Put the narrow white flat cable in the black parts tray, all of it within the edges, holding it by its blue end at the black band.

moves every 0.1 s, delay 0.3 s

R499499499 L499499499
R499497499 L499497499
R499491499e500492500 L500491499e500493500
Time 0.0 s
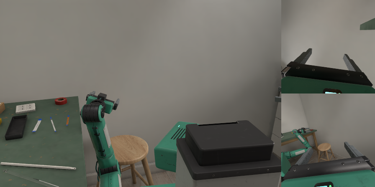C521 R646594501416507555554494584110e695679444 L459606528511507599405471512110e461690498

R499482499e500484501 L500483499e501485500
R500476499e501477497 L499477499e500479500
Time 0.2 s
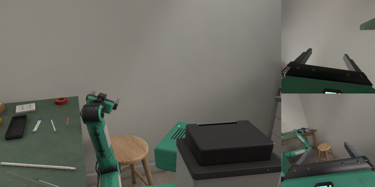C521 R646593501416507555554494584110e696678444 L459605528511507599405471512110e461690498

R500474499e502473493 L499475499e499476500
R499475499e501475497 L499475499e500477500
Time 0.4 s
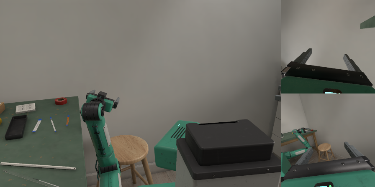C521 R646590501417507555554494584110e696674444 L459601528511507599405471512110e461686498

R499476499e500478501 L499478499e501479500
R499479499e499481502 L499480499e501482500
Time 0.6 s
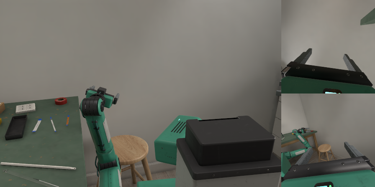C521 R646586501417507555554494584110e696671443 L459598528511507599405471512110e461683498

R499478499e500479500 L499478499e500480500
R499478499e500480501 L500479499e500481500
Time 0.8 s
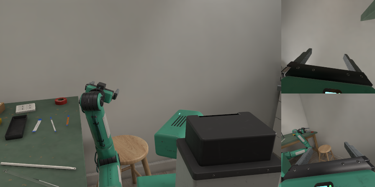C521 R646579501416507555554494584110e696663442 L459591528511507599405471512110e461676498

R500480499e499483502 L499482499e500484500
R500486499e498489507 L499486499e501488499
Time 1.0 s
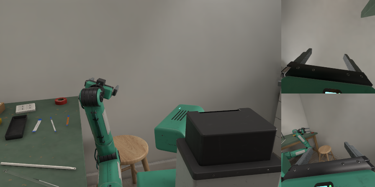C521 R646575501417507555554494584110e696659442 L459586528511507599405471512110e461671498

R499492499e497497510 L499492499e501494499
hold
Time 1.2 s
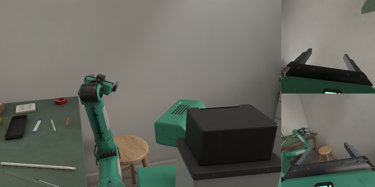C521 R646570501417507555554494584110e696655442 L459583528511507599405471512110e461667498

hold
hold
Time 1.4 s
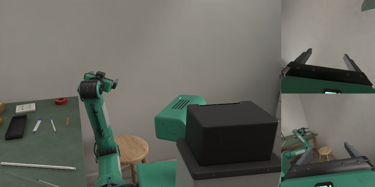C521 R646569501417507555554494584110e695654444 L459581528511507599405471512110e461665498

hold
L497498499502499497500
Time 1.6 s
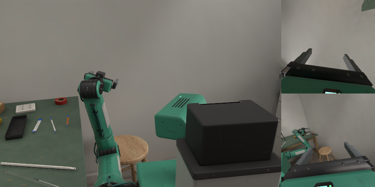C521 R646569501416507555554494584110e695654445 L459581528511507599405471512110e461666498

L495498499504497494496
L492498499506495491500
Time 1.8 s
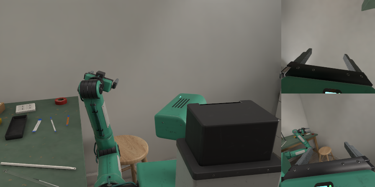C521 R646569501417507555554494584110e695654444 L459581528511507599405471512110e461665498

L489497499507494488496
L486497499508494486500
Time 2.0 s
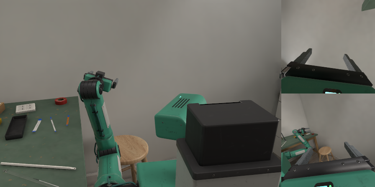C521 R646569501417507555554494584110e695654444 L458580528510505599404474511110e461666498

L485497498508494485497
L484497499508493485500
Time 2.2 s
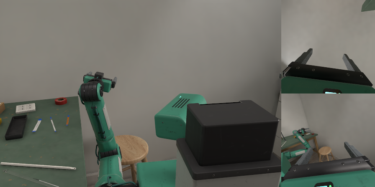C521 R646569501417507555554494584110e695654444 L456580528505498600402483504102e464669498

L483497498509493486496
L482497497509493486500
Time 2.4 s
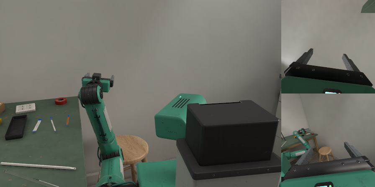C521 R646569501417507555554494584110e695654444 L452579528500492600400494499099e466672497

L481497498508494485497
L480497497508494485500
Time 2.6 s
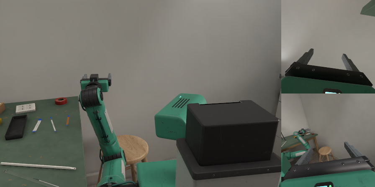C521 R646569501417507555554494584110e695654444 L449579528493486599400505494095e468674497

L479498497508494485496e517506498
Re500501499 L478498496508494485500
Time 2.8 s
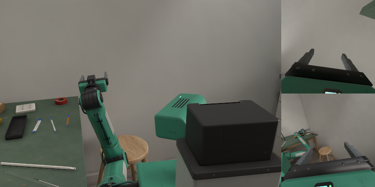C521 R646569501417507555554494584110e695654444 L446579527488482598401514491092e470675497

L478498496508494485496
L477498495508494484500
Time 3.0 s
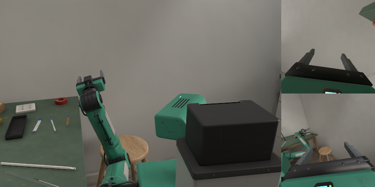C521 R646569501417507555554494584110e695654444 L441578527482478596404526488088e472677496

L476498496508494484496e506503500
L476498495508494485500e500503499
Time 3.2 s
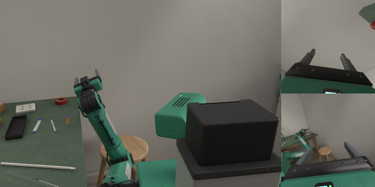C521 R646569501417507555554494584110e696654444 L436578526473475593410540485084e477677496

L475499495508494485496e498503499
L475500494508494484500e501500500
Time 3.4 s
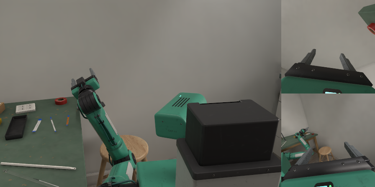C521 R646569501416507555554494584110e696653444 L432577526468473591414549484080e479677496

L474501494508495484496e500499501
L474500494508495484500e500496501
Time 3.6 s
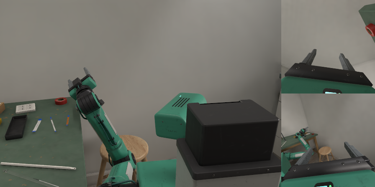C521 R646569501417507555554494584110e696653444 L427577525461472588421560484076e479677496

L474500493507495484495e498495502
L476501494507496485500e500493502
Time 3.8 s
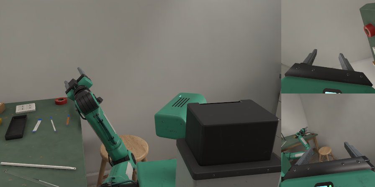C521 R646569501417507555554494584110e696653444 L420577524453472584432572485072e478677496

L475502494507495484496e503491502
L476503493507495483500e499491502
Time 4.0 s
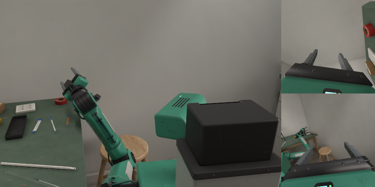C521 R646569501417507555554494584110e696653444 L416578523448473581439578487067e478676496

L477503493506496484496e493493502
L477504493506496484500e495491502
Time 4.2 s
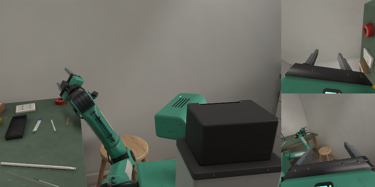C521 R646569501417507555554494584110e696653444 L409578522441477577452587490063e478673497

L478504492507496483496
L480505493506496483500
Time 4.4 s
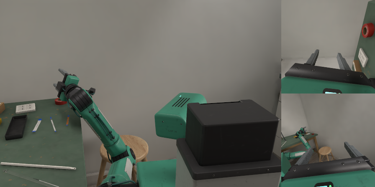C521 R646569501417507555554494584110e696653444 L405579521437480575461592492059e478672497

L481506493505496484495
L482506492505497483500
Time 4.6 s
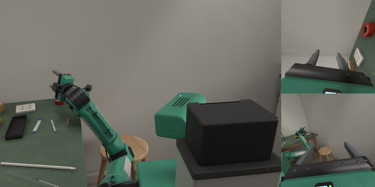C521 R646569501416507555554494584110e695653444 L400579519432484572473596496055e476670498

L483507493506497483497
L485507493505496483500e496487502
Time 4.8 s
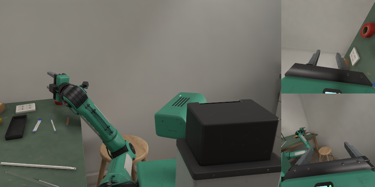C521 R646569501416507555554494584110e695654444 L396581518429490569485599499050e478666499

L487508493504496483496e487491501
L488508492505497483500e491488501
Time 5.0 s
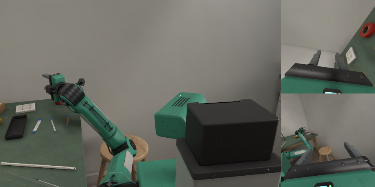C521 R646569501416507555554494584110e695654444 L392582517427497568498600503047e479662499

L489509492505497483496
L491510493504497482500
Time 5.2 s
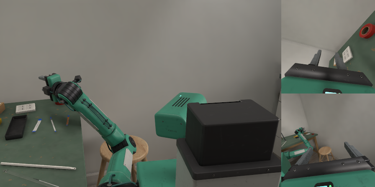C521 R646569501416507555554494584110e695654444 L389584515424506565514599508043e477658500

L493510493503496482496
L495510493503496483500
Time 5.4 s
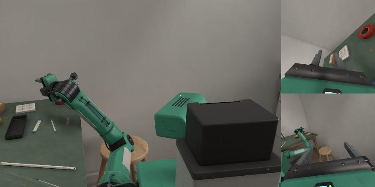C521 R646569501417507555554494584110e695654444 L386586513424513564527596512039e476654500

L497511493503497483497
L498511493503497482500
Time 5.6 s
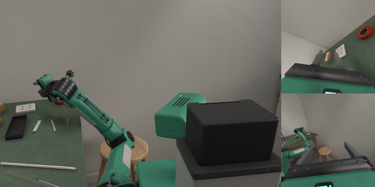C521 R646569501417507555554494584110e695654444 L385588513425520563536592514035e477652501

L499511493503496482500
L501512494503496482500
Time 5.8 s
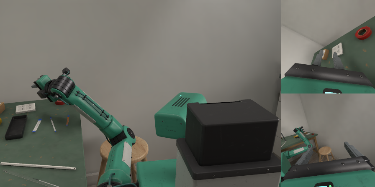C521 R646569501416507555554494584110e695654444 L384591511426528561547587518032e478648501

L503512494502497483500
L504512493502496483500
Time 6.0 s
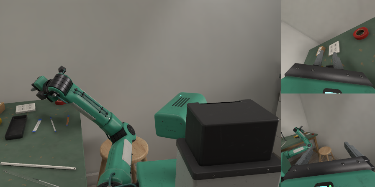C521 R646569501416507555554494584110e695654444 L384593510429536560558579521032e478644501

L505512493502496482500
L507512494502496482500
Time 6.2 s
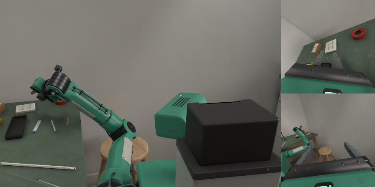C521 R646569501417507555554494584110e695654444 L384596509432544559567570524032e479640500

L508512494501496482500
L509513494501496483500
